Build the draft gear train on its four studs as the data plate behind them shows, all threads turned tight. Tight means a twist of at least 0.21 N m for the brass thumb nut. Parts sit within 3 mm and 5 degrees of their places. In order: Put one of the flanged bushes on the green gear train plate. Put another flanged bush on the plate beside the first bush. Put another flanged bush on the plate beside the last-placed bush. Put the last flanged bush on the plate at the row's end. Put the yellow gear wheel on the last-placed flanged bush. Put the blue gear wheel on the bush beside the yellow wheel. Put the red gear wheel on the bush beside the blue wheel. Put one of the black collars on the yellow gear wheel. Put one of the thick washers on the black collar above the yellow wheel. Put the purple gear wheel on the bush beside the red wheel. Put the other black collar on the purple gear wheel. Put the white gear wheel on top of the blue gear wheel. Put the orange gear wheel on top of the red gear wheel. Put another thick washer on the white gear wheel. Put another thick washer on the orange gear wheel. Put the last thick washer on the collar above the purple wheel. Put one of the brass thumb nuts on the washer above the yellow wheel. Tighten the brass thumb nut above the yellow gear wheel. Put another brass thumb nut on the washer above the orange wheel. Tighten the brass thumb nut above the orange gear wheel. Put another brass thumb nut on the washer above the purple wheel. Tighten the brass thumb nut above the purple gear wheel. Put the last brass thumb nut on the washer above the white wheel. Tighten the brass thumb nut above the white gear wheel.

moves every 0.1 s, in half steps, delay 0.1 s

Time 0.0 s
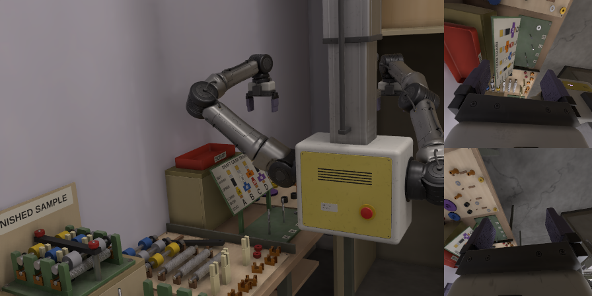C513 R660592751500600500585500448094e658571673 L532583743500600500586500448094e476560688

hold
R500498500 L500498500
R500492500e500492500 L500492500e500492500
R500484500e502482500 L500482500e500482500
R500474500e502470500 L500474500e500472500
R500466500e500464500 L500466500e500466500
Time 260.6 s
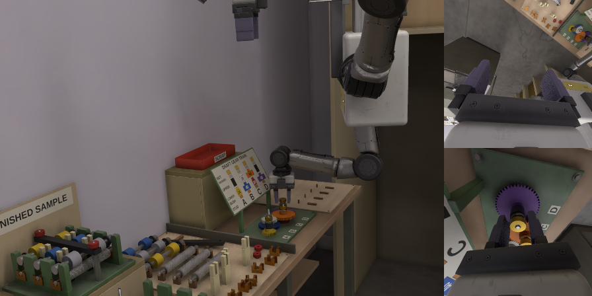C513 R546671726500600500599500483036e623632699 L513508557500600500517500599094e585485525

R500500502500404500500
R502500502500386500500
R500500500498384500500
R498500498498384500500e508494616
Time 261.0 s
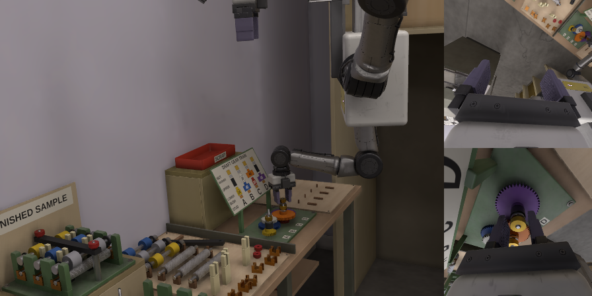C513 R546671726500600501588500547036e627633718 L513508557500600500517500598094e585485525

R498500500498386500500
R500500502500386500500
R500500500500384500500
R500500500498386500500
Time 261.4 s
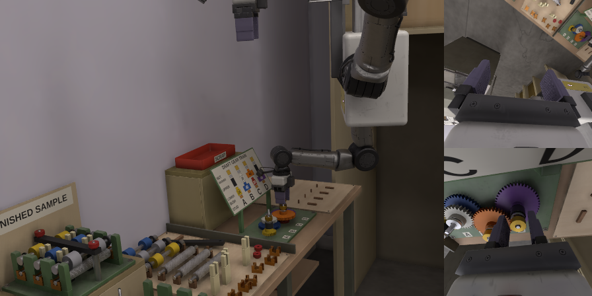C513 R546671726500600501526499597036e626630741 L513508557500600500517500599094e585485525

R500500500498386500500
R500500500500386500500
R498500500500384500500
R498498500498384500500
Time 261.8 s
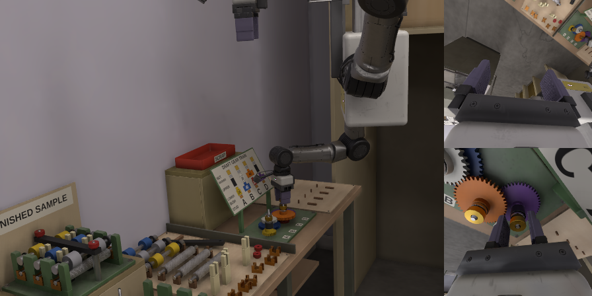C513 R546671726500600501447499585036e620623760 L513508557500600500517500599094e585485525

R498498500498384500500
R500500500500386500500
R500500500500386500500e464466549
R500500500500386500500
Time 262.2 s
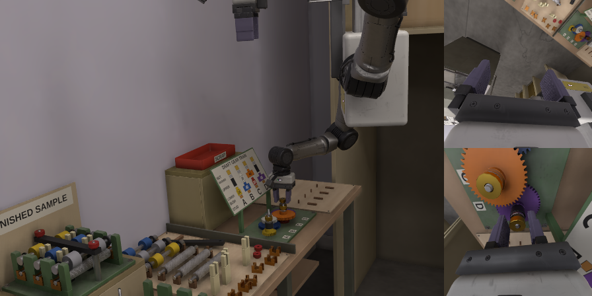C513 R546671726500600500402500519036e612615772 L513508557500600500517500599094e585485525

R500500500500392500500
R500500500500408500500
R500500500500434498500
R500500500498466500500
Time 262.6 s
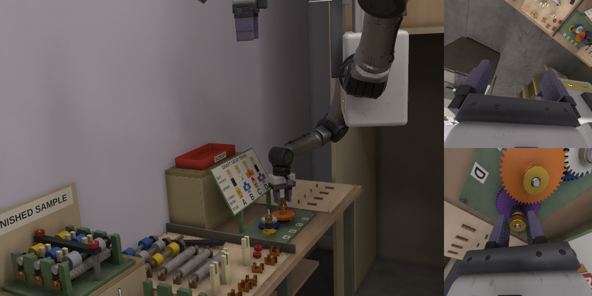C513 R546671726500600500413500451036e606609779 L513508557500600500517500598094e585485525

R500500500
R502500500500500500500
R500500498500500500464
R498500498500500500500
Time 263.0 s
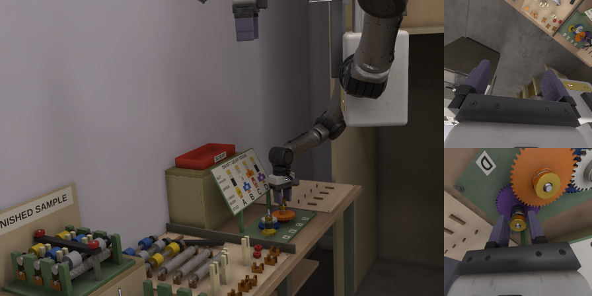C513 R546671726500600500418500443036e606609779 L513508557500600500517500599094e585485525

hold
hold
hold
hold
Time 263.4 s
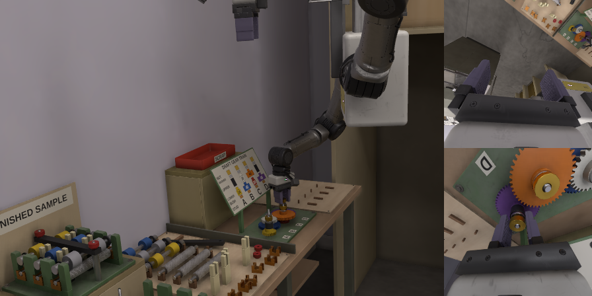C513 R546671726500600500418500443025e606609779 L513508557500600500517500599094e585485525

hold
hold
R500500500500518500500
R500500500500560500500
R500500498500596500500e535532466
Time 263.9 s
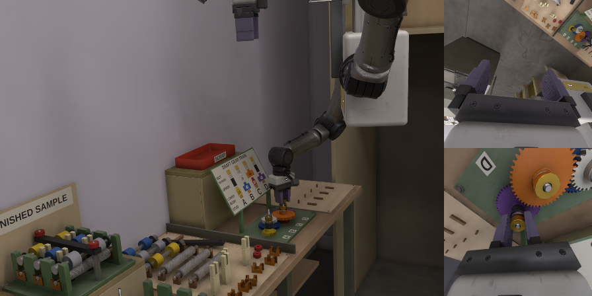C513 R546671726500600500413500450025e607610778 L513508557500600500517500599094e585485525

R500500498500612500500
R498500498500614500500
R498500498500616500500
R498500498500616500500
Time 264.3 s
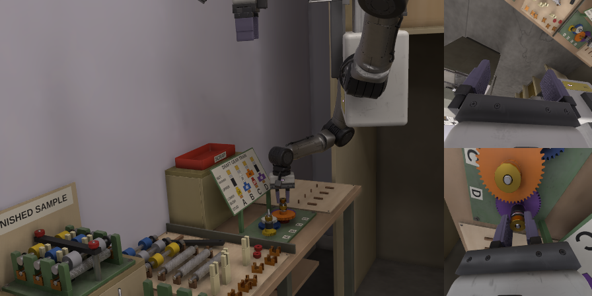C513 R546671726500600500403500526025e615618769 L513508557500600500517500599094e585485525

R498500498500616500500e539540430
R498500498500616500500
R498500498500616500500
R498500500500616500500
